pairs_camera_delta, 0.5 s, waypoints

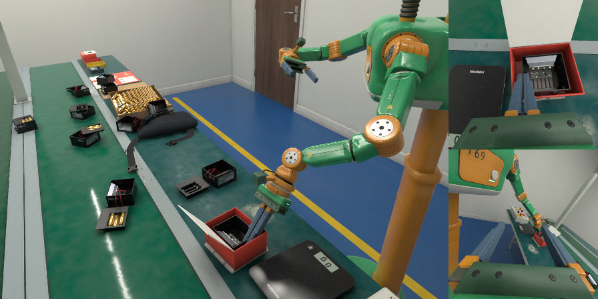R 268 -249 1096, 11 54 -83, -95 -19 -24, 80. L 62 225 802, -49 87 6, -60 -38 71, 2. Camera 640, -4 -87 -49

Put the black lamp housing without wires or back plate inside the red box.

R: position x=+0 y=+0 z=+0 rotation rx=-0.1 ry=-0.1 rz=+0.0 | L: position x=+1 y=+3 z=+1 rotation rx=+0.0 ry=+0.0 rz=+0.0 grip=+10
